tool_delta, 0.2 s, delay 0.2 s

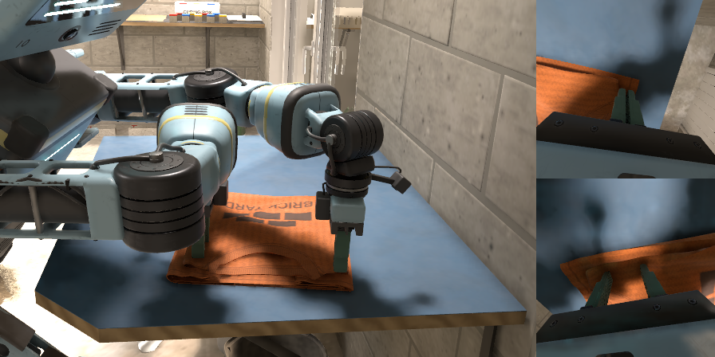R -101 478 954, 0 100 0, 4 0 100, 50. L 128 462 868, -1 100 -1, -5 -1 -100, 3. Base. Camera 1302, 1 35 94, 100 -3 0

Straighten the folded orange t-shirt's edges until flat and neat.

R500500500 L501509520500500500503 B500500500
